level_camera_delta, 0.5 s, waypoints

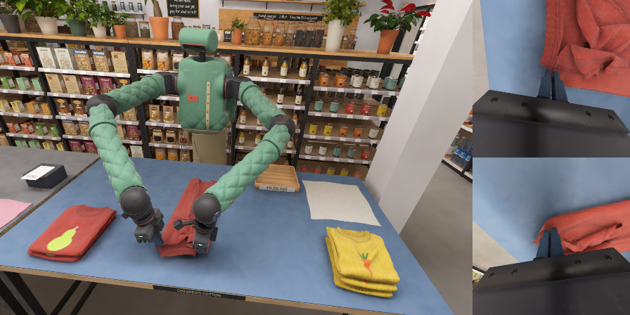R -246 676 553, 23 97 5, 9 -8 99, 2. L -93 677 534, -13 99 9, 9 -8 99, 5. Base. Camera 711, 2 49 87, 100 -5 0

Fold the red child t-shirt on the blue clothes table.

R498487476500500500498 L497486476500500500495
